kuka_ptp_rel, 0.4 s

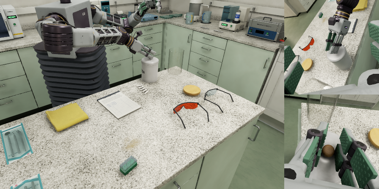R joints 105 56 -112 132 -145 49 75, 567 -79 178, 74 37 -56, 45 -89 1, 23. L joints 54 38 -19 103 -64 89 -49, 521 117 394, -9 -91 -40, -97 18 -18, 112. Torso joints 328. Camera 696 -1199 608, -14 83 -54, 99 16 0

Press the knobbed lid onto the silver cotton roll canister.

R: PTP_REL {A1 0.11, A2 0.34, A3 0.19, A4 0.43, A5 -0.06, A6 0.20, A7 -0.07}
R: GRIP(46.3)
L: PTP_REL {A1 -0.11, A2 0.12, A3 0.13, A4 0.30, A5 0.07, A6 -0.06, A7 0.12}
